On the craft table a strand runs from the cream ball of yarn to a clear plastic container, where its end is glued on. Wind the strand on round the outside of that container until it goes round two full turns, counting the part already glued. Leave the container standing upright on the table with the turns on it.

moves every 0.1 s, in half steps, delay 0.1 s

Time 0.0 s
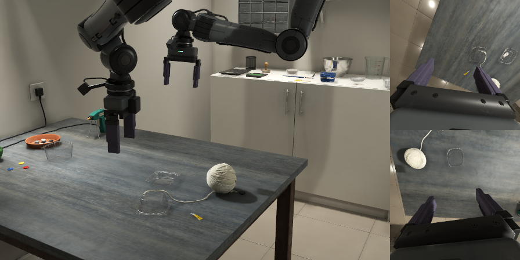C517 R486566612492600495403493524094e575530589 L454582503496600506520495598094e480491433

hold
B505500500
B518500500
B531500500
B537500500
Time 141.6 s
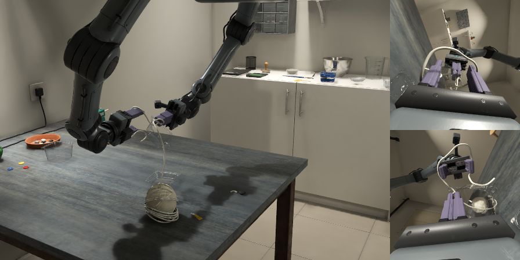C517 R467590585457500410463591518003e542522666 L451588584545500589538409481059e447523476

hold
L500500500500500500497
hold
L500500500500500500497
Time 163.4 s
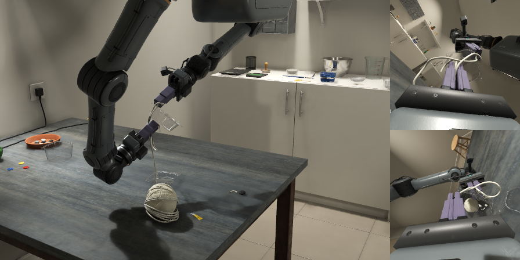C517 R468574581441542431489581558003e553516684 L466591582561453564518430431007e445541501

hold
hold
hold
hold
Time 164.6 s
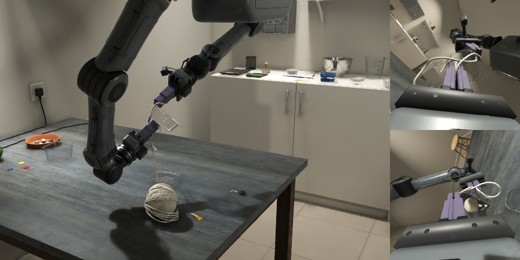C517 R468574581441542431489581558003e553516684 L466591582561453564518430431007e445541501

hold
hold
hold
hold
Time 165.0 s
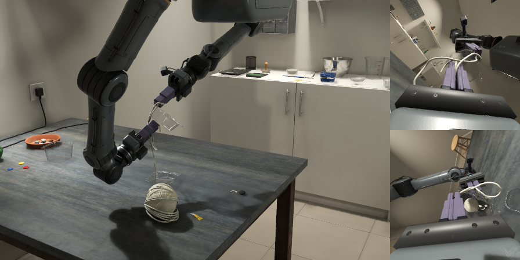C517 R468574581441542431489581558003e553516684 L466591582561453564518430431007e445541501

hold
hold
hold
hold
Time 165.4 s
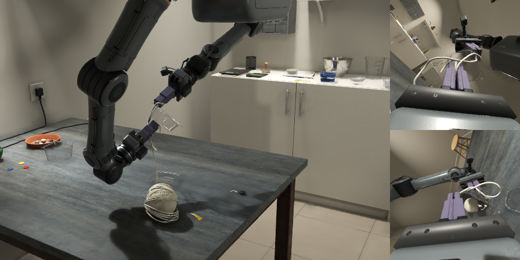C517 R468574581441542431489581558003e553516684 L466591582561453564518430431007e445541501

hold
hold
hold
hold
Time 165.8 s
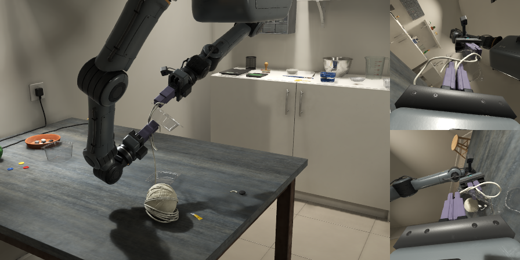C517 R468574581441542431489581558003e553516684 L466591582561453564518430431007e445541501

hold
hold
hold
hold
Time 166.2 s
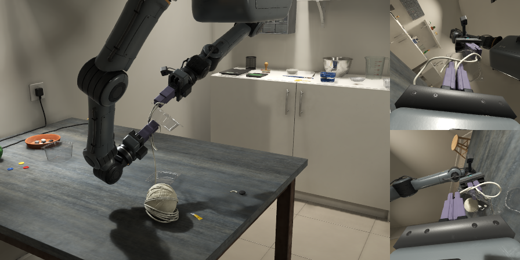C517 R468574581441542431489581558003e553516684 L466591582561453564518430431007e445541501

hold
hold
hold
hold
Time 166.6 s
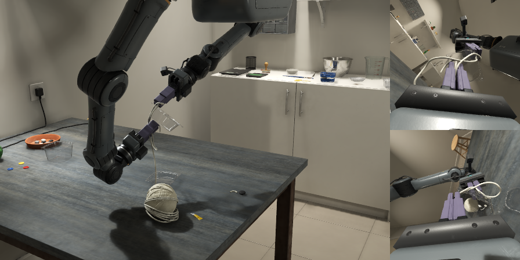C517 R468574581441542431489581558003e553516684 L466591582561453564518430431007e445541501

hold
hold
hold
hold
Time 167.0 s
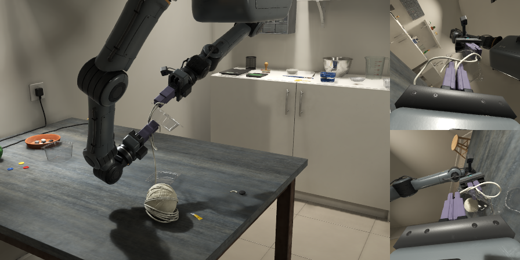C517 R468574581441542431489581558003e553516684 L466591582561453564518430431007e445541501

hold
hold
hold
hold
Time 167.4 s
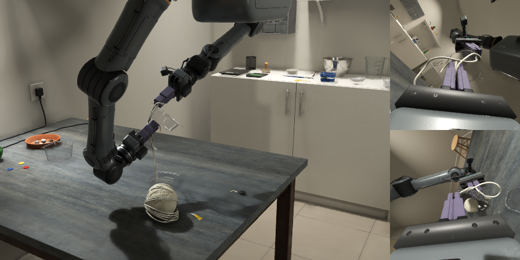C517 R468574581441542431489581558003e553516684 L466591582561453564518430431007e445541501

hold
hold
hold
hold
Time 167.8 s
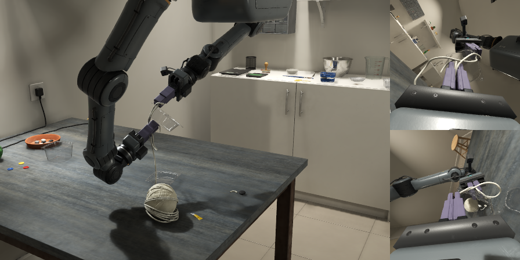C517 R468574581441542431489581558003e553516684 L466591582561453564518430431007e445541501

hold
hold
hold
hold
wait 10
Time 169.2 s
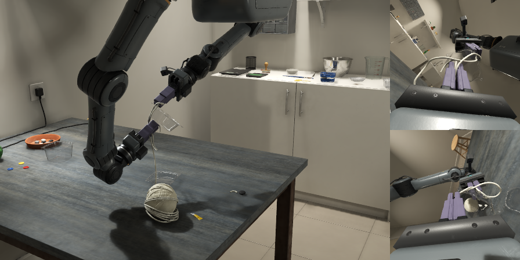C517 R468574581441542431489581558003e553516684 L466591582561453564518430431007e445541501

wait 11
L500500500500500500540
R500500500496498503500 L500500500500500500540
R500500502493496505500 L500500500500500500540
R498500502489492506500 L498500498500500500540
R498500500485490506500 L498502498500500500540
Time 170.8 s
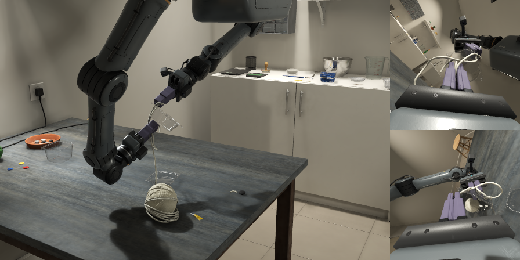C517 R468574581442537428485583555003e554516684 L466591582561453564518430431018e445541501

R500502498483490507500 L496502499500500500540
R502504498483490509500 L498500498500500500540
R500502498483490509500 L498500498500500500540
R500502500483488507500 L497502496500500500531
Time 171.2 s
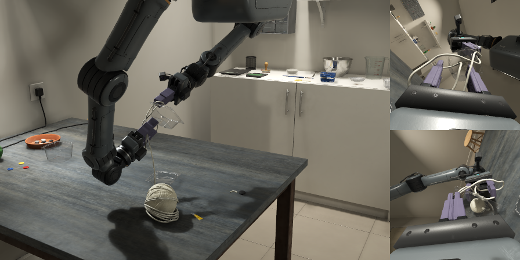C517 R468574581446524420476588542003e553518683 L465592582561453564519430431068e445541501

R500500500483488509500
R500500500485490508500
R500500500489492506500
R500500500491494506500
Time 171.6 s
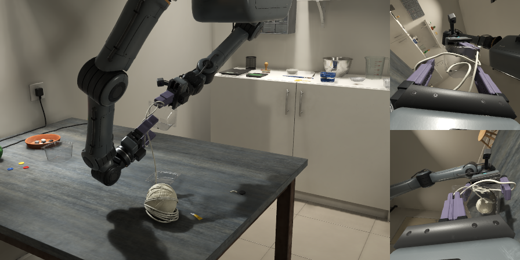C517 R468574581451512414469590530003e551520681 L465592581561453564519430431092e445541501

hold
R500500500498500500500
R500500500
hold
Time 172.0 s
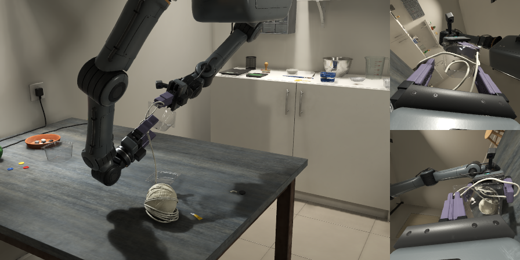C517 R468574581453507412466591525003e551521681 L465592581561453564519430431092e445541501

hold
hold
hold
hold
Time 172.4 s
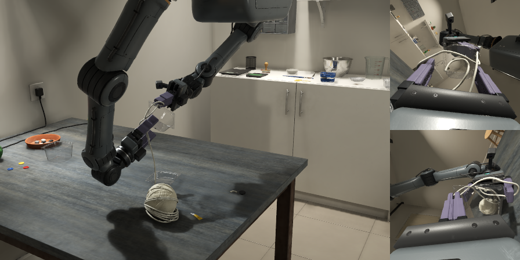C517 R468574581453507412466591525003e551521681 L465592581561453564519430431092e445541501

hold
hold
hold
hold
